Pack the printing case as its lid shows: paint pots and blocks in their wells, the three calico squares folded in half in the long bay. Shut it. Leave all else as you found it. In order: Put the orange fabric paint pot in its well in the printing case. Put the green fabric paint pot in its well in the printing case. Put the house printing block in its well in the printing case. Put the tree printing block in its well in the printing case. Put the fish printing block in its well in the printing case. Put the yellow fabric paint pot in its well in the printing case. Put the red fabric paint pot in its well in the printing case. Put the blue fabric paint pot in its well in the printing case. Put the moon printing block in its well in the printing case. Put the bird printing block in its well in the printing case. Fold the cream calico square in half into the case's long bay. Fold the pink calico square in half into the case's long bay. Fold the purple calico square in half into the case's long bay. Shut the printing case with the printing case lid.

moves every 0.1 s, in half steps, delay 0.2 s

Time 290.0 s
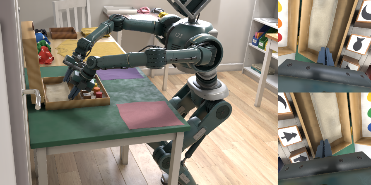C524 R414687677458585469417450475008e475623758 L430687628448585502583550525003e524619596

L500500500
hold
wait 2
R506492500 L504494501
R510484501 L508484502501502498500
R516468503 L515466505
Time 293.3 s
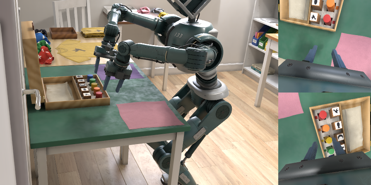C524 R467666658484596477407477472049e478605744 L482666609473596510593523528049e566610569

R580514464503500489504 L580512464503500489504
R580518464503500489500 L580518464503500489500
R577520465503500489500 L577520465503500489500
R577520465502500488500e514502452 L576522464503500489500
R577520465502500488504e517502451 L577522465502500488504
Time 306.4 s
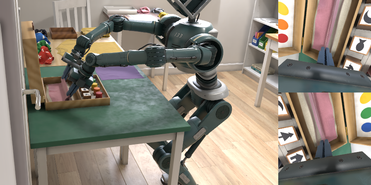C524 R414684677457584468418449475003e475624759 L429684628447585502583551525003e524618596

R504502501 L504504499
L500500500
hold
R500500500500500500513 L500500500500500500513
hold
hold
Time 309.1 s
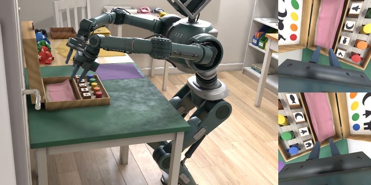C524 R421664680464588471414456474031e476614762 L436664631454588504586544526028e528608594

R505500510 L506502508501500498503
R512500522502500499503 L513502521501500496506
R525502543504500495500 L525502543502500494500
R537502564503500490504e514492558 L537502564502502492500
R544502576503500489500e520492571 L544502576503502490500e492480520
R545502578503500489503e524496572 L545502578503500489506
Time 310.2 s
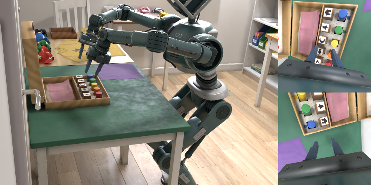C524 R438665710476594475409470473043e486614790 L453665660467594508591530528043e523602603

R546504577503500489503 L544504576503500489503
R546504577503500489500 L543504578503502489500
R545504578503500489500 L545504578503500489500
R543508578503500489500 L546508577503500489500
R544514576504500487504 L546512577503500489504
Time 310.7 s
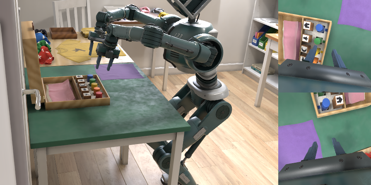C524 R451666731486596477406480472049e498617807 L465666682477597511594519528049e518601613

R544518576506500487500 L544518576503500489500e483500549
R544520574505500489500 L544522576503500489500
R544522574503500489500 L544522574503500489500
R546522577503500489504 L544520576505500489504
R543522573503500489500 L543520573505500491500
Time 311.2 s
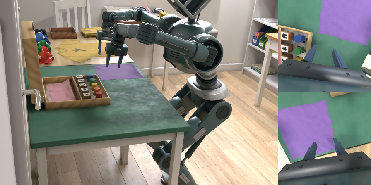C524 R463671751496598481405491472053e513623819 L478671702487598514595508529053e514602627

R542526569503500489500 L541526571503500490500
R533538556503500490500 L533538556502500492500
R525550541 L524548539502500494500
R516544524 L514544523
R507528511 L507530511
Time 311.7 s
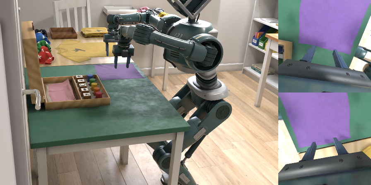C524 R473680768504598483404499472057e528627826 L487680719495599516596500529057e510607640

R501514504 L503514503
hold
R500500500
hold
R500502500 L498502499
R498514499501498498500 L496514499
R499528498 L494526498502502501500
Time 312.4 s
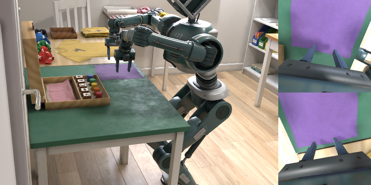C524 R474684770504598483404499472057e529628826 L488684720495599516596500529057e510609641

R499534496 L495534496
R501536498 L497538497
R498528499 L498530499
R500520500 L498518499
L500508500
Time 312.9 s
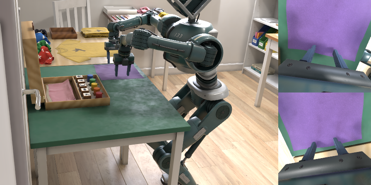C524 R474692769506598484404501471057e528628826 L487692720495598517596500528057e509614641

R500506500
hold
hold
R500506500500500500493 L500506500500500500493
hold
R500506500500500500493 L500506500500500500493
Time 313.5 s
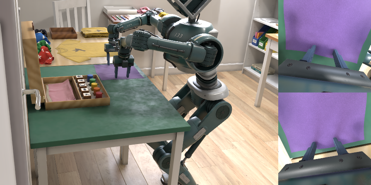C524 R473692769505599484404500471057e528628826 L487693720495598517596500528057e509614641

L501506498500500500493
R500506500500500500493 L501506498498500499493
L498506499498500499493
R500506500500500500493 L498506499500500500493
L500506500500500500493
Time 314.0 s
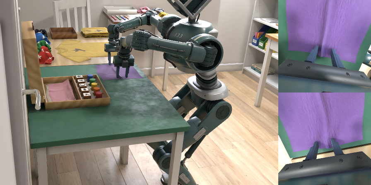C524 R474692769505599484404500471040e528628826 L487693720495598517596500528038e509614642

R500506500500500500493 L501506498500500500493
L501506498498500499493
R498506501500500500493 L498506499498500499493
L498506499500500500493
R500506500498500499493 L500506500500500500493
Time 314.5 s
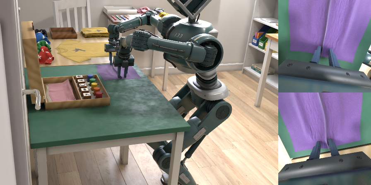C524 R474692769505599484404500471023e527628826 L487693720495598517596500528022e509614642

L501506498500500500493
R499506502500500500494 L501506498498500499494
L500506500498500499495
R499506502500502500497 L500506500
L500506500500500500497
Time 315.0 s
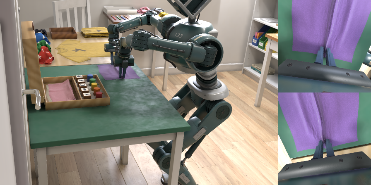C524 R474692769505599484404500470009e528628826 L487693720495598517596500529006e509614642

R498506499500500500497
hold
hold
hold
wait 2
R500498500 L502498501
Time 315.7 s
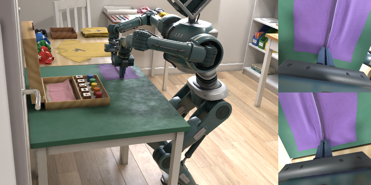C524 R474692769505599484404500471003e528628826 L487693720494598517596501529003e509614642

R500486500 L502484501
R500460500 L500460500
R500436500 L501436498
R500424500 L501424498
R500422500 L501422498
R501422498 L501424498
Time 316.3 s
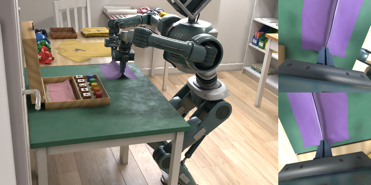C524 R473680769505598483404500471003e529628826 L487680720494598517596501529003e510608640

R498426493 L498426491e513460491
R490440476499500502500 L493438475499500502500
R484452457499500504500 L486450458499500504500
R478462441499500504500e453476477 L482462442498500506500
R477468432498500506500e448468472 L479470433496500505500
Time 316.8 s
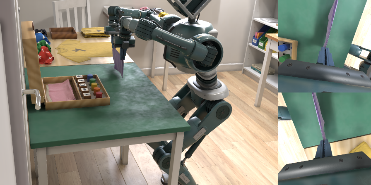C524 R472662764504598483404498471003e523625824 L486662714493598517596502529003e514599635

R478472428498500508500 L478472428496500505500
R476472428498500508500 L478472428498500506500
R473472429498500508500 L475472430498500508500
R471474429498500508500 L474474427496500507500
R470482428497500510500 L470480428495500509500
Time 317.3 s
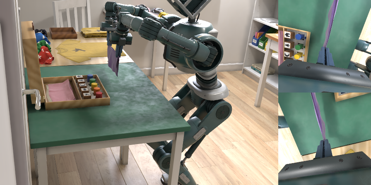C524 R465654745498598482405492471003e508617815 L480654696487598515596508528003e518595619

R465488429497500510500 L466488431497500510500
R461492430495500511500 L461494430497500510500
R459496429495500511500 L459498429497500511500
R458498431497500511500e463480451 L457498428497500511500
R460498432497500511500e465480450 L458498431497498511500
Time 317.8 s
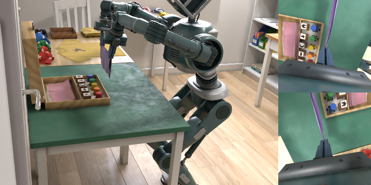C524 R455651725489597479406483471003e495612803 L470651676478597512594518528003e524596607

R458496431496500513500e467488450 L458498431497498511500
R458498431496500513500e468490446 L458498431497500511500
R459498429497500511500e471490445 L459498429497500511500
R458498431497500511500e472490441 L459496429496500513500
R455498434496500513500 L453496434496500513500
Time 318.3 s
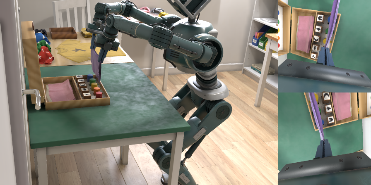C524 R444650706479595476408473472003e486607788 L459650657468594509592528528003e528599598

R450498439496500513500 L450498439497500511500
R442500445496500513500 L442500445497500511500
R435502451496500513500 L435502451496500513500e493508504
R432502454493500515500 L432502456493498515500
R430502456493500515500 L429500458495500515500
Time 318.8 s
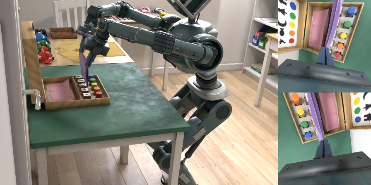C524 R429650690469591473412462473003e480607772 L444650641458591506588539526003e529602595

R429502458495500515500 L430502456496500513500
R429504458496500513500 L430502456496500513500
R429502458496500513500 L431502460495500515500
R429506460495500515500 L429504460495500515500
R429510466496500513500 L429510464496500513500
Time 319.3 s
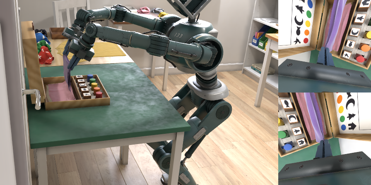C524 R410651678458585469417450475003e476611756 L425651629447585502583551524003e524607600

R429518472497500511500 L429518472497500511500
R439528481497500510500 L441530482498498508500
R453538488498500508500 L453536488498498506500
R473532494 L473530494
R489522497 L489522497
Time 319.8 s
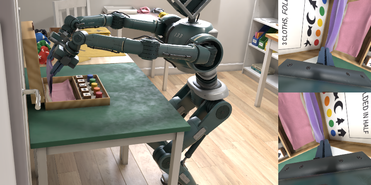C524 R394657671451580467422442476003e476617740 L408657622440580500578558523003e515615611

R496510499 L498510499501500502500
L500504500
hold
hold
hold
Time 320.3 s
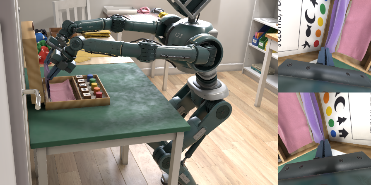C524 R392660670450580467422442476003e476619738 L407660622439579500577559524003e515618612

hold
hold
hold
hold
hold
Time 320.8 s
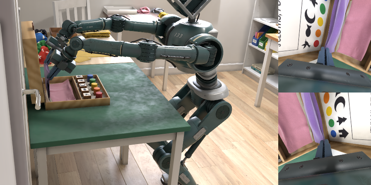C524 R392660670450580467422442476003e476619738 L407660622439579500577559524003e515618612

hold
R503506503499502502500 L504508501498500499500
R506514506 L508516502
R512522508 L513524504501500498500
R517528507501500498500 L519528506
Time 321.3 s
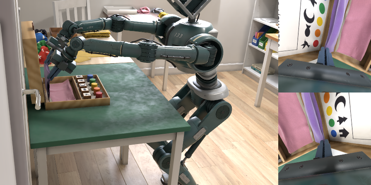C524 R393662671449580467423441477003e476620741 L407662622439580500577559523003e515618611

R523530507 L524530505501500498500
R525528508501500498500 L527528506499500496500
R526526510501500496500 L527528508
R526526510 L527526508501500496500
R527528508503500497500 L527528508
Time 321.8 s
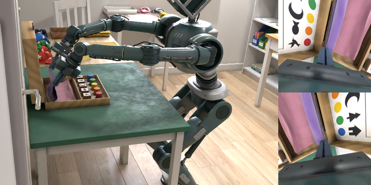C524 R399669673451581467421443477003e475621748 L414669624442581500579557523003e518619604

R527528508501500496500 L527526506501500496500
R527526508501500496500e501496519 L527526506
R526526510e501498519 L527526508501500498500e512496483
R526524510501500498500 L527526508501500498500
R527526508 L527524506
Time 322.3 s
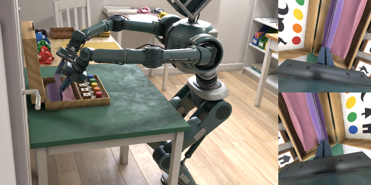C524 R407677675453583468420445476003e475622754 L421677626444583501580554524003e522619599

R527526508501500498500 L529526507501500498500
R527524508 L527524506
R522520509 L523518507
R519514506 L519514506
R510506503
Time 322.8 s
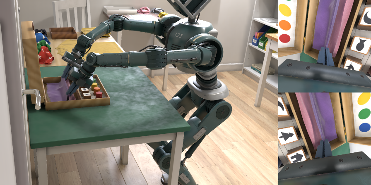C524 R414683677455583468419447476003e475623760 L429683628445583502581553524003e525619595

hold
L500500500
R500500500
hold
R502500501 L502500501
R510502503 L510502503
R513502504499500502500 L514504502498500501500
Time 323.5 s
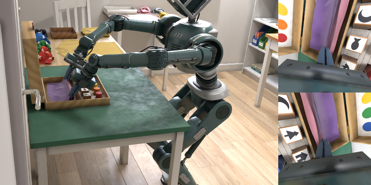C524 R415684678455583468419447476003e475623760 L430684629445583502581553524003e525619594

hold
R501500502499500502513 L502500501500500500513
R499500502
hold
hold
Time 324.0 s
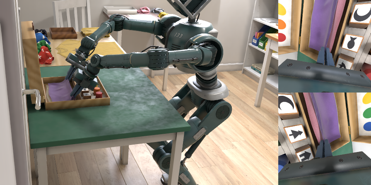C524 R417684679454583468420446476009e475623762 L432684629444583501581554524013e526619593

hold
hold
R502494501 L502494501499500502500
R506484500 L506484502
R514470502502502499500 L513470504
R517456505502502499506 L517456505501498498507
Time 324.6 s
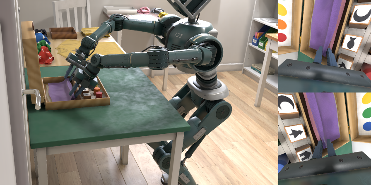C524 R418683679454583468420446476016e475623763 L432683629444583501580554524016e527618593

R515448505501500496500 L515450505501500496500
R511448503500498492510 L511448503502500492511
R508448500503500490500 L510448503503500490500
R506450502503500490500 L508450502502500492500
R504464501 L504464501502500494500
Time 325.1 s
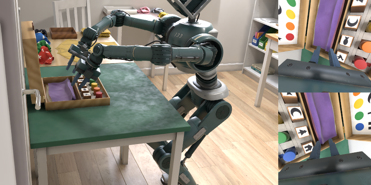C524 R421669680458585470417450475028e476616764 L436670630448585502583550525029e529612591

R502478501501500496500 L502478501501500496500
Le499490504
R500498500500500500503 L500496500
R500500500500500500500
hold
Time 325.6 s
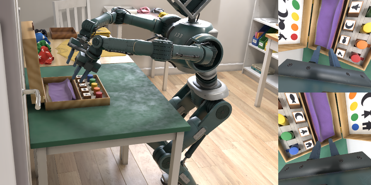C524 R422664680461587470415453475029e476614764 L437664631450587503584548525029e529609592

hold
hold
R495506494499498498496 L493508502503502497497
R489514488497498495493 L484514506507502496493
R480526477495496490493 L470524508511504493500
R474532469493494488493 L459530511513506491493
